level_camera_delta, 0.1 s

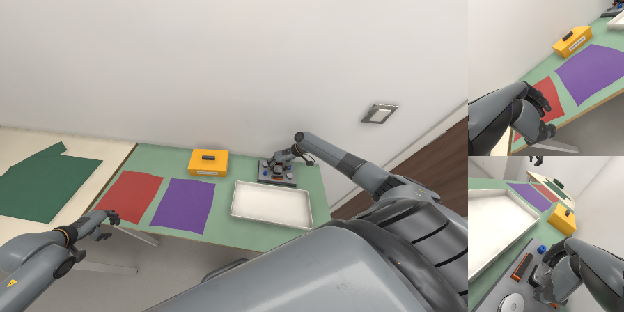R 236 688 475, 1 100 -1, -99 1 15, 50, tips 17 14 123, 27 80 124, 6 80 124, -13 41 62. L -448 609 155, 0 100 0, -7 0 -100, 24, tips 17 -26 123, 25 -67 124, 6 -67 124, -13 -41 66. Base. Camera 740, 0 78 63, 100 0 0

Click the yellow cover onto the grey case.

R500500500500500500499t500499500i500500500m500500500r500499503 L500500500500500500501t500500500i500500500r500500499
